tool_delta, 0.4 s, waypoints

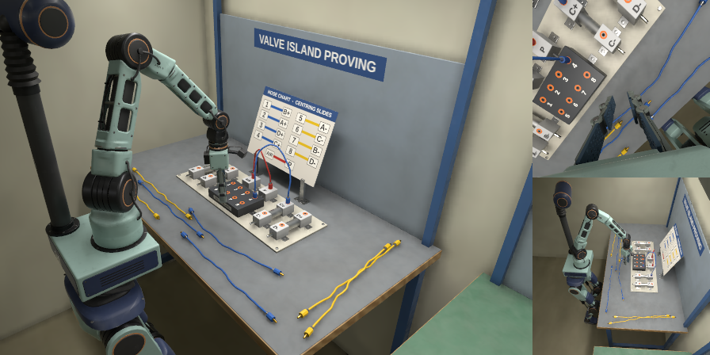R -141 765 1265, 4 100 0, 6 0 -100, 30. Base. Camera 899, 1 48 88, 100 -2 0

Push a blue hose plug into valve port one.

R466548498504464534500
